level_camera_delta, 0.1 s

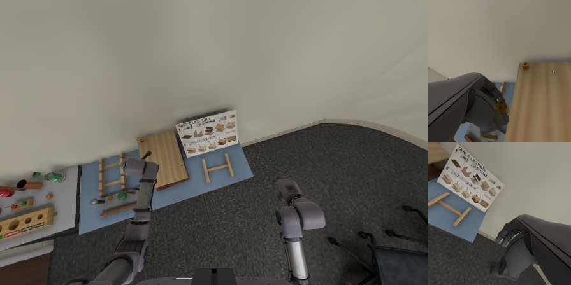R 305 720 54, 12 99 -6, -8 7 99, 40, tips 15 19 124, 23 74 125, 5 74 125, -11 40 66, -27 38 59. L -422 790 206, 0 100 0, 88 0 -48, 21, tips 15 -29 124, 22 -66 125, 5 -65 125, -12 -43 55, -28 -40 50. Base. Head 0 67. Camera 1074, 0 92 39, 100 0 0

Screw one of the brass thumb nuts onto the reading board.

R500500499500500500501t500500500i500500500m500500500r500500500l500500500 L500500499500500500486t504468486i499518494m500517492r500500500l500500500 B469501439 E501500
